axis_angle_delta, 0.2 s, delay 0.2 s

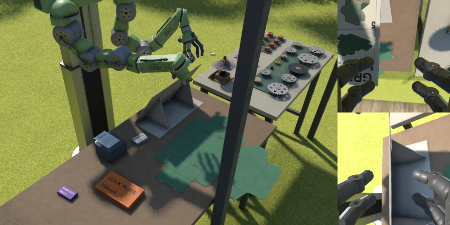R 546 121 1085, -39 57 -72, 88 0 -47, 51, tips 18 -34 147, 18 33 147, -18 33 147, -18 -33 147. L 446 393 1053, 58 -13 -81, 12 99 -7, 53, tips 18 34 147, 18 -34 146, -18 -34 146, -18 34 146. Base. Camera 1402 -1027 2002, -49 60 -63, 77 64 1

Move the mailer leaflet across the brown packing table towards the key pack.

right position: -0.8 0.3 -1.0; gripper: 4.5; thumb: 0.0 0.5 -0.1; index: 0.0 -0.6 -0.1; middle: 0.0 -0.7 -0.1; ring: 0.0 0.6 -0.1
left position: 0.0 0.0 0.0; gripper: 5.3; index: 0.0 0.0 0.0; middle: 0.0 0.0 0.0; ring: 0.0 0.0 0.0
base: 0.0 0.0 0.0
